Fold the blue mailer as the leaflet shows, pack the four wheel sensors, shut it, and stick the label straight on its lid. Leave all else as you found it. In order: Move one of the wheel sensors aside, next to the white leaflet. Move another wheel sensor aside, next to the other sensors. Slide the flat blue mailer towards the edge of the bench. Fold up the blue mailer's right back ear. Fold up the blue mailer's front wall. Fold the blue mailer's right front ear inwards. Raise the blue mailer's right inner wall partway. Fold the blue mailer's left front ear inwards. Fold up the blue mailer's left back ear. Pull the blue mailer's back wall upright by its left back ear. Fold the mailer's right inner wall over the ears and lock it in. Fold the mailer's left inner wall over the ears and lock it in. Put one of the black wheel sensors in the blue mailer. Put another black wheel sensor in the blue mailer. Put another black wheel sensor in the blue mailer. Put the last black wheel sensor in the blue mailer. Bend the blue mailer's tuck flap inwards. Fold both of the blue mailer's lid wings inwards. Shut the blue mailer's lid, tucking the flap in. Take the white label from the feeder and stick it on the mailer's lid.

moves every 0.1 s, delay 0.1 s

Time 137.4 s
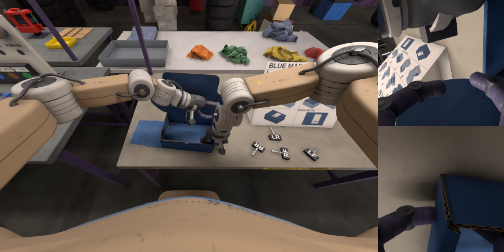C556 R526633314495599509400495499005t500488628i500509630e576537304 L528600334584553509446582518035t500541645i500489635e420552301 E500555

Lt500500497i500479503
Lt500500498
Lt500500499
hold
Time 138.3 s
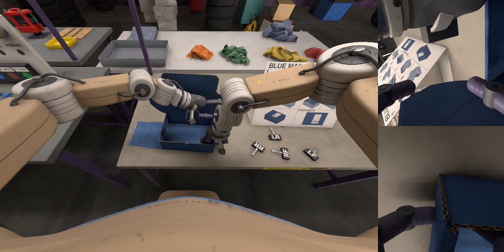C556 R526633314495599509400495499004t500488629i500509630e576537304 L529600334584553508446582519053t500536635i500466634e421552301 E500555

L504501498500502500500t500499498i500505498
L503501499t500498497i500504499
L503501499501501500500t500497497i500505500
L504501498t500496498i500505500
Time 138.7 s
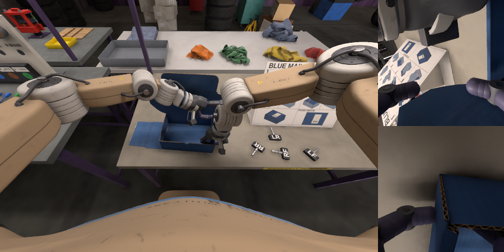C556 R526633314495599509400495499004t500488629i500509630e576537304 L530601334584553506447582520046t500534632i500471631e423552301 E500555

L504501498500501500500t500496499i500505500
L504501499500502500500t500497499i500505500
Rt500511495i500477481 L504500499t500497500i500505500
L504500498500501500500t500494500i500505500
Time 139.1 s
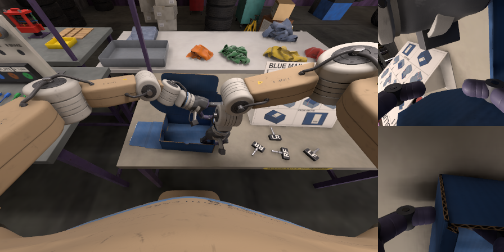C556 R526633314495599509400495499004t500488629i500509630e576537304 L532602333585553505447582521035t500529630i500477631e425552301 E500555

L503501498500501500500i500505500
L503501498500501500500t500495500i500505500
L504501499500501500500t500496500i500505500
L504501499500501500500t500496500i500505500
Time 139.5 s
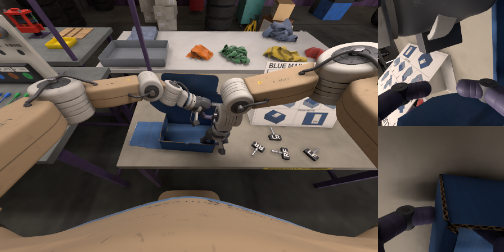C556 R526633314495599509400495499004t500488629i500509630e576537304 L534603333585553503448582522023t500523630i500483631e427553302 E500555

L504501498500502500500t500496500i500505500
L503501498t500496500i500505500
L503501499500501500500t500496500i500505500
L504501499500501500500t500495500i500505500
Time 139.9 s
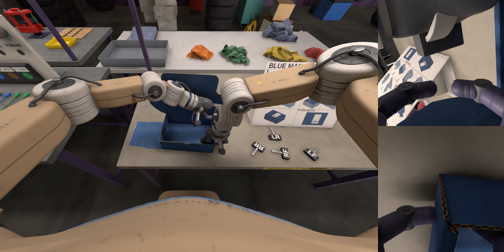C556 R526633314495599509400495499004t500488629i500509630e576537304 L535604333585553501448582523012t500518630i500489631e429553302 E500555

L504501498t500495500i500505500
L503500498501501500500t500495500i500505500
Lt500495500
L500499499500501500500t500495500
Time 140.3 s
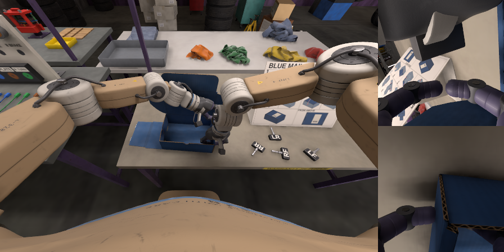C556 R526633314495599509400495499004t500488629i500509630e576537304 L537605333585553500449582524001t500512631i500495631e431553301 E500555

Lt500495500
Lt500495499
L500500498t500499498i500503498
L500504498500499500500t500498498i500505497
L500509499500498500500
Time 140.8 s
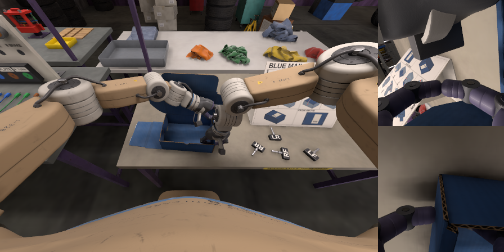C556 R526633314495599509400495499004t500488629i500509630e576537304 L537605333585553500449582524000t500508631i500495631e432553301 E500555

L500511499500498500500i500504498
L500511499500498500500
L499509499
L497508499t500499498i500503498
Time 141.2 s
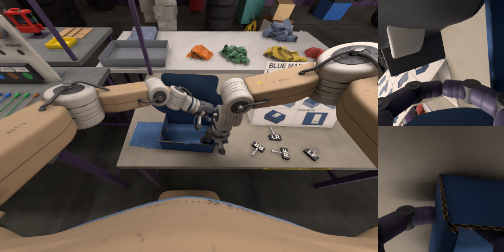C556 R526633314495599509400495499004t500488629i500509630e576537304 L537610333585553502448582523000t500508630i500496631e432556301 E500555

L497508499
Ri500477480 L496511499t500500499
L496514499
L496516499t500503501i500504498
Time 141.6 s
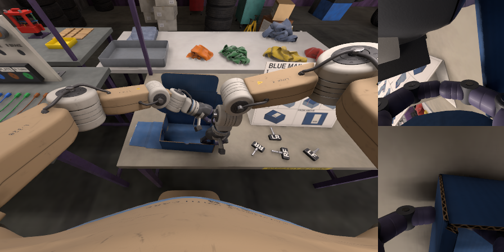C555 R526633315495599509400495499004t500488629i500509630e576537304 L536612333585553502448582523000t500505628i500494631e432558301 E500555

L496515499
Li500505498
Lt500506501
hold
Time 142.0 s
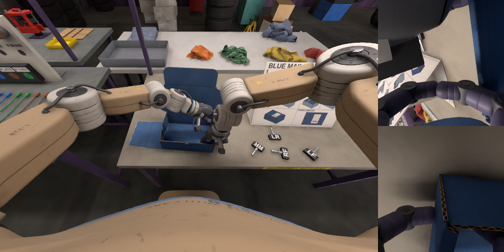C555 R526633315495599509400495499004t500488629i500509630e576538305 L536612334584554503447582524000t500503628i500491630e433558301 E500555

Lt500507501i500505499
hold
Lt500508501
L496515499i500504499
L496517499t500508502
hold
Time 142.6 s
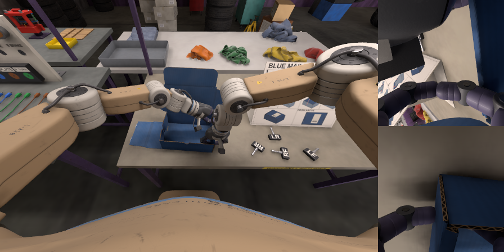C555 R526633315495599509400495499004t500488629i500509630e576538305 L536612334584554503447581524000t500503627i500491630e433558301 E500555

Li500504500
Lt500509502i500504500
hold
Rt500511496i500477478 Lt500510502
Lt500510503i500503501
L496513499
L497506499i500503500
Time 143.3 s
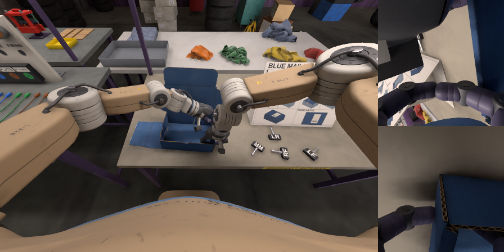C555 R526633315495599509400495499004t500488629i500509630e576538305 L536613334584554503446581524000t500502626i500490629e433558301 E500555

L498497498t500511503i500503500
L499489498t500510503
L494483498500499503500i500501500e494485504
L473482499503496519500t500506502i500496501e491459508
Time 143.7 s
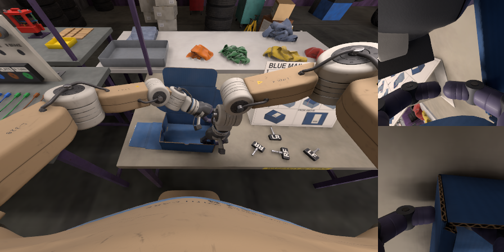C556 R526633314495600509400495499004t500488629i500509629e576537304 L536610333583555502446581522002t500512628i500492629e432556301 E500555

L451487501506493534500t500509502i500488502e498442509
L440493505507492539500t500510501i500485501e508443505
Ri500478481 L439497507505492536500i500489501e516453499
L438500509503492531500t500502500i500495500e513465497
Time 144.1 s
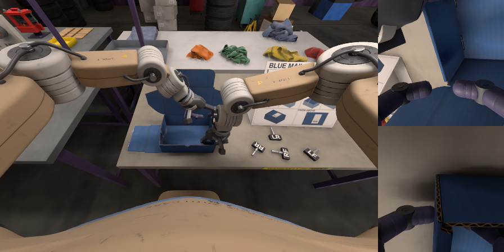C556 R526633314495599509400495498004t500488629i500508629e576537304 L515607335550585515414547521024t500522630i500481631e430537303 E500555

L439504507501493525500i500499500
L437508504499494520500
L438506502498496514500t500499500i500501500
L436509498498497511500
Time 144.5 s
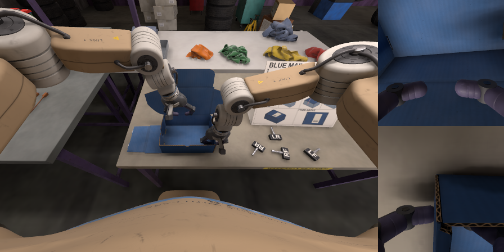C556 R526632314495599509400495498004t500487630i500508629e576537304 L488608338519596519402517512027t500522630i500478631e430526303 E500555

L444511496498497509500t500499500
L469516496e488504499
L489522497t500499500i500501500e500509501
Rt500512493i500479482 L499523499e505515503
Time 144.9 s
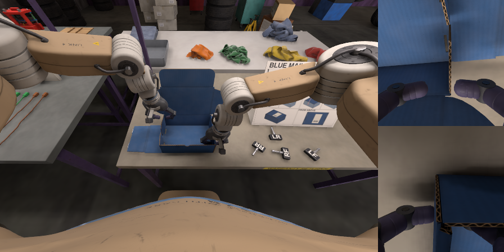C556 R526632314495599509400495498004t500487630i500508629e576537304 L470614337509598517401508509025t500521630i500479631e420526302 E500555

L501522499t500496500i500505500
L501520498t500496500i500505500
L500516498t500496500i500505500
L500506499t500497500i500505500
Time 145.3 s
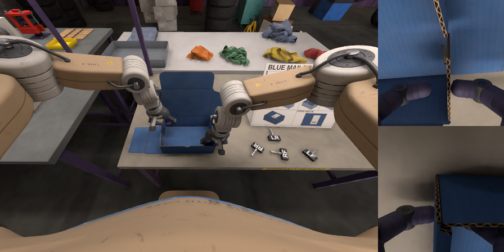C556 R526635314495599509400495498004t500487630i500508629e576539304 L470627337509598516401507509017t500518630i500483631e421534303 E500555

L500501499500500500500t500497500i500505500
Lt500497500i500505500
Lt500497500i500505500
Lt500496500i500505500
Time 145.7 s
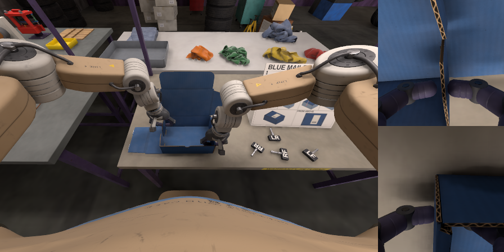C556 R526634314495599509400495498004t500487630i500508629e576539304 L470628337509598517401507509008t500514630i500489631e421536303 E500555

L501499498t500496500i500505500
L500501496500500501500t500496500i500505500
L500503495t500500499i500502499
L500504494500500501500t500495496i500509493
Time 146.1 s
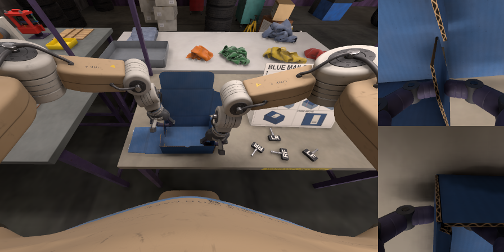C556 R526634314495599509400495498004t500487630i500508629e576539304 L470628337508598517401507509000t500510630i500494631e421536303 E500555

Ri500479484 L500504494t500490492i500517487
L500504494500500501500t500486491i500520485
L500505493500500501500
hold
